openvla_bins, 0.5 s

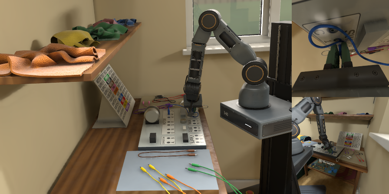R 255 67 1756, 9 61 78, -100 4 9, 10. Base. Camera 676, -6 -95 -31

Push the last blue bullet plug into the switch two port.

128 124 126 128 128 128 67 128 128 128
